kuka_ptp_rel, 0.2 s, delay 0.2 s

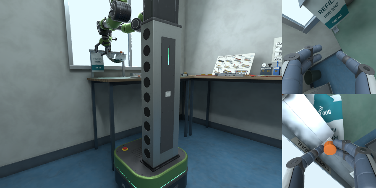R joints -26 33 71 -33 -82 -123, 660 -5 1106, 0 1 -100, -84 54 1, 19, tips 0 -18 145, 12 17 146, -12 19 146. L joints -5 -21 121 18 -80 44, 465 183 1046, 73 15 -66, -39 -70 -59, 32, tips 0 25 146, 12 -24 147, -12 -24 147. Torso joints 836. Base. Camera -779 665 864, 79 -59 -15, -60 -80 -1

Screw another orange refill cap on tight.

R: PTP_REL {A1 0.19, A2 4.58, A3 -8.28, A4 0.33, A5 -8.61, A6 16.26}
R: GRIP(2.9)
R: SET_thumb({thumb_x 0.0, thumb_y 1.2, thumb_z -0.1})
R: SET_index({index_x 0.0, index_y -1.0, index_z 0.0})
R: SET_middle({middle_x 0.0, middle_y -1.3, middle_z -0.6})
L: GRIP(31.3)
